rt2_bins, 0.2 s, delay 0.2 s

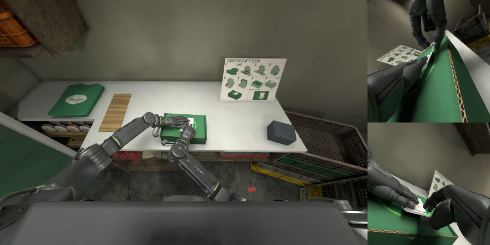R 481 -20 931, 55 -10 -83, 71 -46 53, 15, tips 13 25 104, 20 53 105, 5 54 105, -8 34 56, -17 33 50. L 533 43 868, 10 -31 -95, -28 90 -32, 25, tips 47 -87 63, 23 -121 81, 4 -129 85, -14 -122 81, -34 -104 70. Base. Head 0 55. Camera 125 1 1522, 57 0 -82, 0 -100 0

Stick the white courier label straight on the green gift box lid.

0 125 96 139 126 129 134 207 128 128 128 128 128 128 128 128 128 128 128 128 128 128 128 128 128 128 128 128 128 184 128 128 128 128 128 128 128 128 128 128 128 128 128 128 128 128 128 128 128 128
